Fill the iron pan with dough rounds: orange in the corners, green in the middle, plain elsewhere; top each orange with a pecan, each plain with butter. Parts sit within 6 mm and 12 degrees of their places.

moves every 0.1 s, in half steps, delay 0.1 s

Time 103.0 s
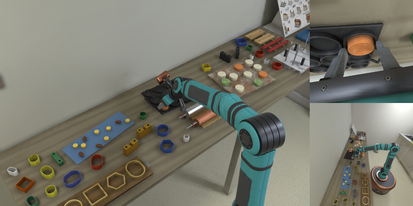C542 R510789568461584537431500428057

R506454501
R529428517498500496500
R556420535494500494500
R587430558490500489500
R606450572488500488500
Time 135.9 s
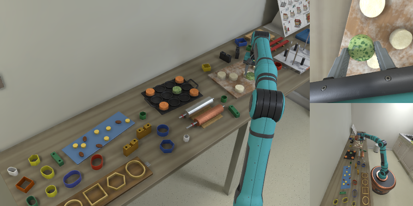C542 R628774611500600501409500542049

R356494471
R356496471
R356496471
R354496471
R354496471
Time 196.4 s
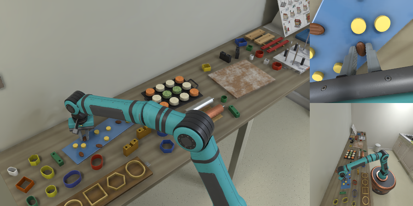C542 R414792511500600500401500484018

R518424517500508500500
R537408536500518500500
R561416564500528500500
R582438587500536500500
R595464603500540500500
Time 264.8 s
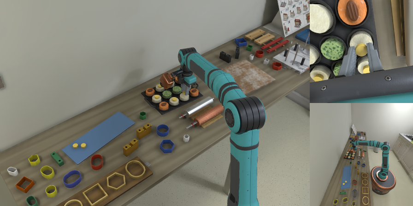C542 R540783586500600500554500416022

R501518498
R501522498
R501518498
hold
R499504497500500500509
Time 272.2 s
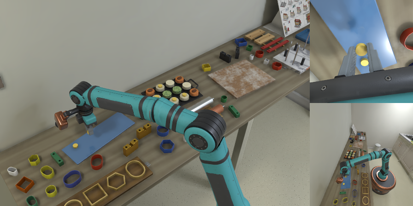C542 R427776513500600500554500416022

R608494613500500500500
R608496613
R610498614
R609498615
R609498615
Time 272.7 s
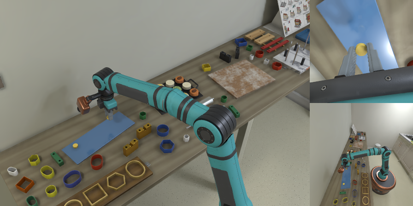C542 R448776535500600499554500416022

R609498615
R609498612
R609498612
R609498612
R609496612
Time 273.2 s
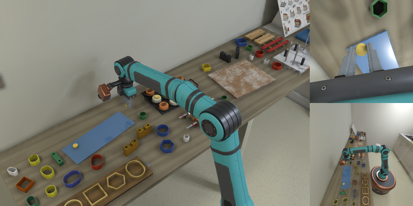C542 R469776558499600499554500416022

R609496612
R609496612
R608498614
R608498614
R609498612
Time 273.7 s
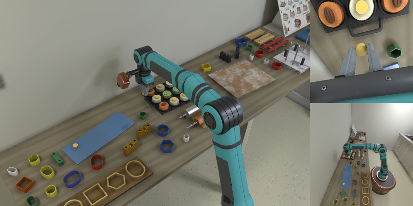C542 R489776581500600499554500416022

R610498613
R610498613
R609500612
R605510610
R598522603
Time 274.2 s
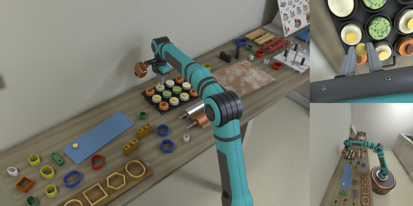C542 R510776603500600499554500416022

R577536580
R554542553
R530532527
hold
hold
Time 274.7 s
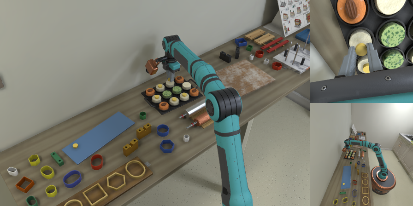C542 R521783614500600500554500416022

hold
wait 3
R499496497
R499496494
hold
hold
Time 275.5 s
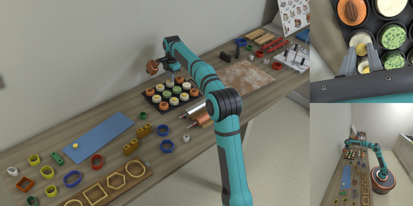C542 R521784614500600500554500416022

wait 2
R501508498
R500516500
R500520500
R500516500
R499510497
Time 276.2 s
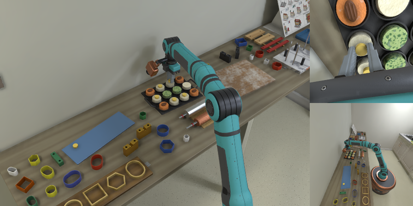C542 R521786614500600500554500416022

R499504497500500500509
hold
hold
hold
R502496497
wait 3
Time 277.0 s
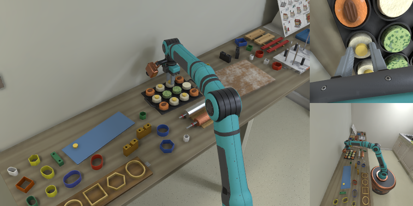C542 R521788614500600500554500416031

R499478497
R494458491
R472442470
R446438444
R420450418
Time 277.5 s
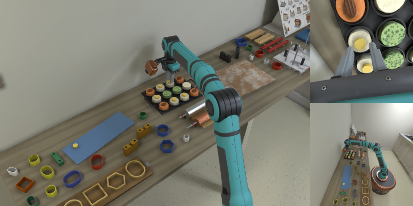C542 R518781611500600500554500416031

R405464403
R399478394
R395488394
R394492391
R394496391
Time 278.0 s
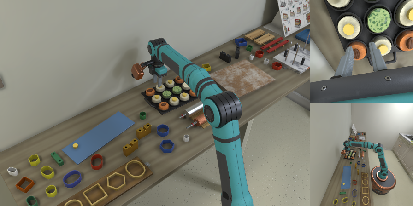C542 R500777594500600500554500416031

R394496391
R394496391
R394496391
R394496391
R394498391
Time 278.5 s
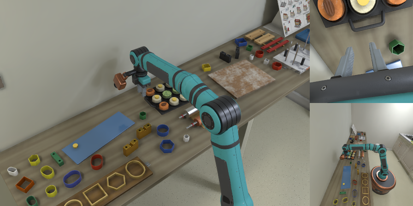C542 R477777571500600500554500416031

R394496391
R394496391
R394496391
R393498393
R394498391
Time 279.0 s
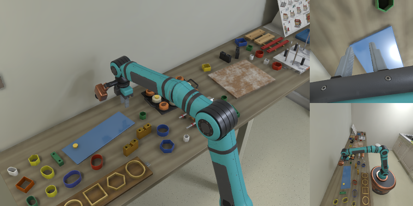C542 R459776553500600500554500416031

R394498391
R394496391
R394496391
R394496391
R394498391
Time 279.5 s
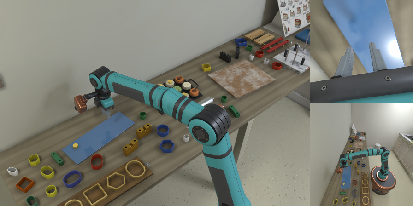C542 R438776532500600500554500416031

R394498391
R393502393
R393510393
R399526399
R408538407
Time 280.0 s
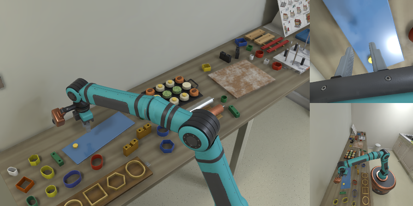C542 R417777511500600500554500416031

R431548429
R457552453
R480538475
hold
hold
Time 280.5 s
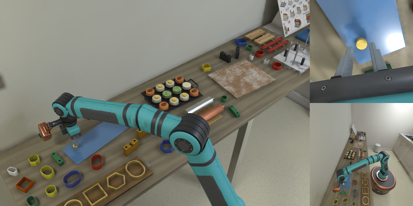C542 R405787500500600500554500416031

hold
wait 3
R503498502
hold
hold
hold
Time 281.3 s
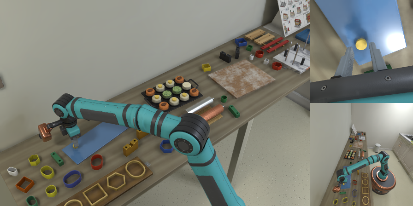C542 R405787500500600500554500416031

hold
R503510499
R503524499
R503530499
R503528499
R503516499
hold
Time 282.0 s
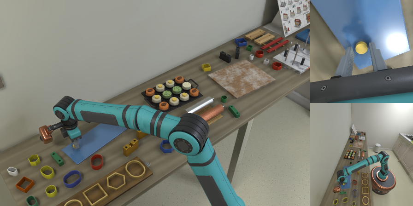C542 R405791500500600500554500416031

hold
R501498498502500501490
hold
hold
R502498501500500500500
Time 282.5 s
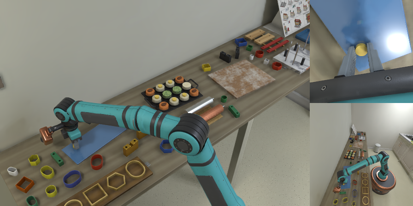C542 R406792500500600500554500416022

R502498501
hold
hold
R503476499
R506454502
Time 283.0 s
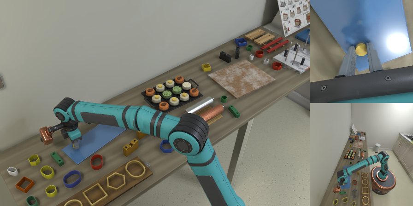C542 R406792500500600500554500416022

R522424514
R543408533
R573416557
R597436575
R613464587
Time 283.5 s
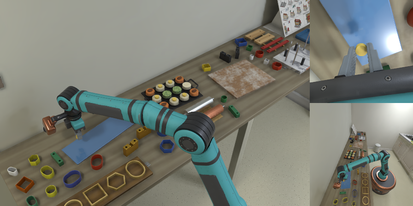C542 R412779505500600500554500416022

R620482591
R623492593
R623496593
R625496594
R622498595
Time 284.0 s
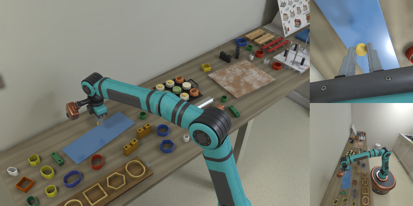C542 R435776523500600500554500416022

R623498593
R623498593
R623498593
R623496593
R623496593
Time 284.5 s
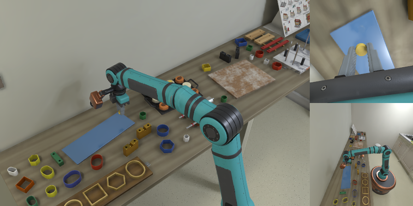C542 R461776544499600500554500416022

R623498593
R623498593
R622498595
R622498592
R622498592
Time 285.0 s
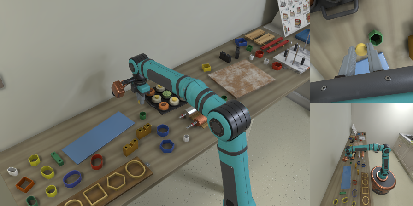C542 R485776563499600500554500416022

R622498592
R623496593
R623496593
R623496593
R623496593
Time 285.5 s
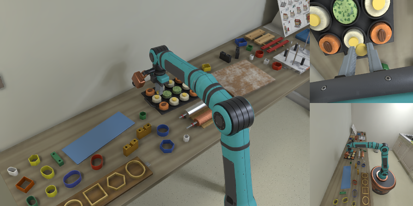C542 R509776581499600500554500416022

R623498593
R622498595
R621500592
R618510590
R611522583
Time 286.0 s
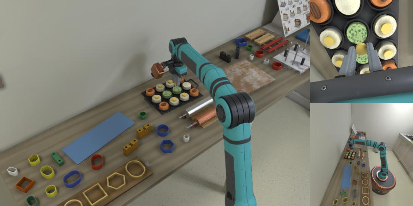C542 R530776598499600500554500416022

R587534565
R560542543
R532532521
R515518507
hold
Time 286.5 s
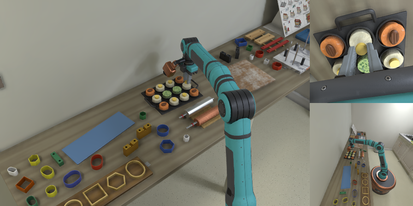C542 R544783609500600500554500416022

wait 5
R500496496
hold
hold
R499506497
R498516499
R498522499
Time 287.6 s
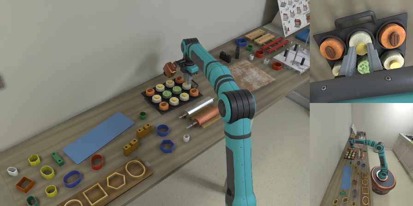C542 R544784609500600500554500416022

R498518499
R499510497
R499504497500500500509
hold
hold
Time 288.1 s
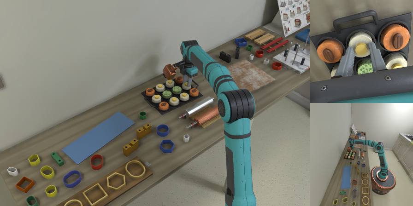C542 R544787609500600500554500416031

hold
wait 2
R501480498
R501462498
R502432497
R502408497500500500540
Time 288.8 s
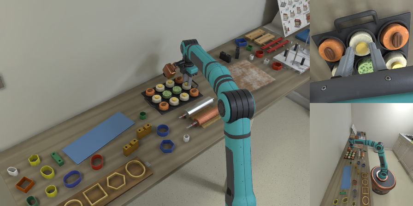C542 R544783609500600500554500416031

R502388497500500500540
R500376496500500500540
R499376497500500500540
R499380497500500500529
R501400498
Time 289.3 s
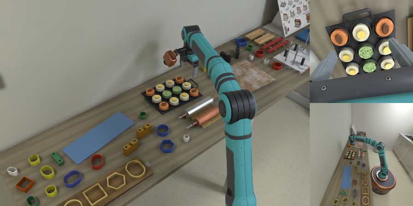C542 R544763609500600500554500416110

R502422497
R502452497
hold
hold
hold
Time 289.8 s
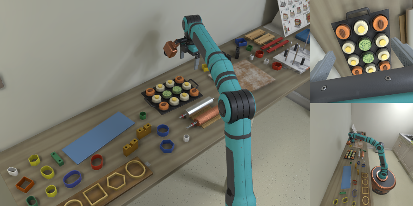C542 R544751609500600500554500416110

hold
hold
hold
hold
hold
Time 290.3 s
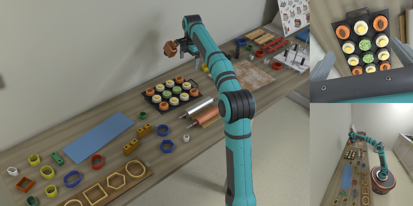C542 R544751609500600500554500416110

hold
hold
hold
hold
hold
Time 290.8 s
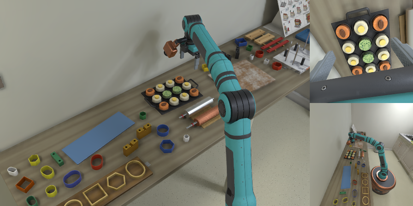C542 R544751609500600500554500416110

done
